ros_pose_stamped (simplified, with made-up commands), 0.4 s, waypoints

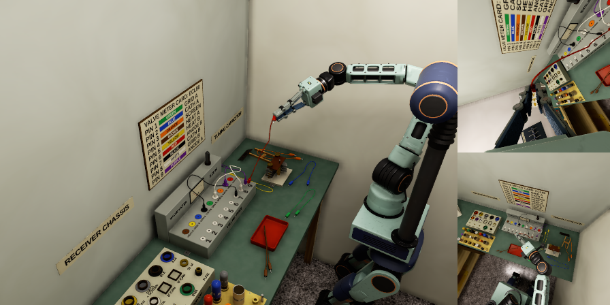R 455 111 533, 44 81 -40, -11 -40 -91, 11. Base. Camera -104 1265 1226, 47 -68 -56, -83 -56 0
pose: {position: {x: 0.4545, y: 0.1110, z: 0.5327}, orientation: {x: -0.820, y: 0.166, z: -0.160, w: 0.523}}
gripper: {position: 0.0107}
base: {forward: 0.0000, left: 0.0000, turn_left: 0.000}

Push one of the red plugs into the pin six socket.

pose: {position: {x: 0.4302, y: 0.0249, z: 0.4834}, orientation: {x: -0.839, y: 0.102, z: -0.230, w: 0.482}}
gripper: {position: 0.0003}
base: {forward: -0.0001, left: 0.0001, turn_left: 0.000}
